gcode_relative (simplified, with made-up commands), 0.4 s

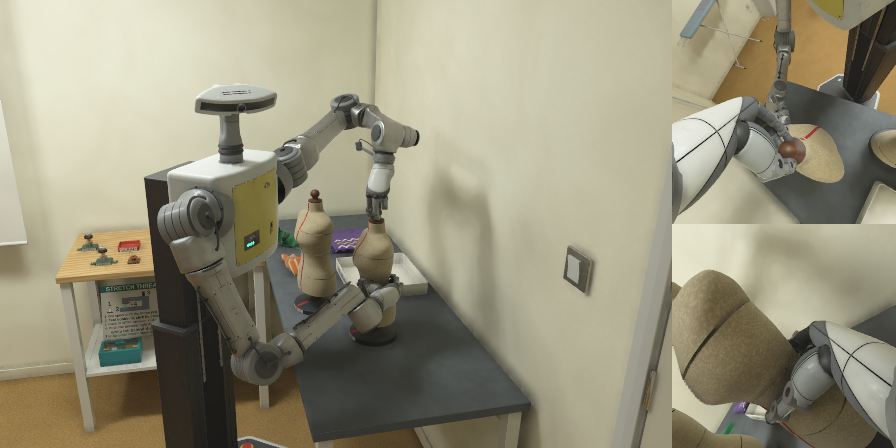R 359 317 198, -63 77 -7, 77 63 0, 88, tips 10 -5 134, 25 99 135, 6 100 135, -11 104 132. L 348 325 426, -4 35 -94, -11 93 35, 23, tips 15 -29 134, 26 -68 135, 7 -68 135, -11 -44 64. Base. Camera 893 -1259 985, -37 86 -34, 92 39 0

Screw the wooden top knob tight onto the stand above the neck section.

T1 G91 G1 X0.0 Y0.0 Z0.0 A0.0 B0.0 C0.0 S72.9
T2 G91 G1 X-3.5 Y1.7 Z-0.5 A0.0 B0.0 C-45.6 S7.9
T2 M100 (ring) 0.0 -1.0 -1.9
